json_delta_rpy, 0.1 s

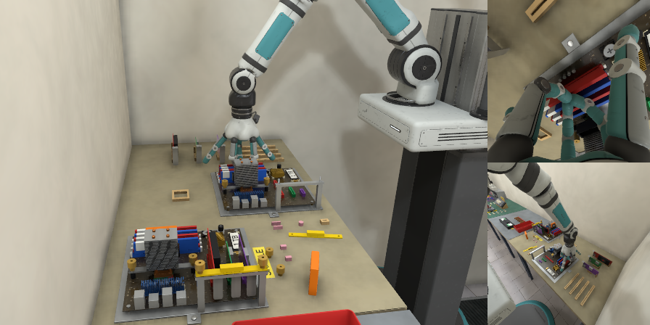R 549 -39 845, 1 0 -100, 2 100 0, 0, tips 0 -6 131, 103 -33 138, 7 5 132, -6 5 132, -102 -33 138. Base. Camera 761 1121 1332, -17 -91 -38, -98 18 1

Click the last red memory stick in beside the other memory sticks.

{"arm": {"position": {"x": 0.2, "y": 0.0, "z": -1.7}, "ring": {"ring_x": -1.6, "ring_y": 1.4, "ring_z": -0.2}}}
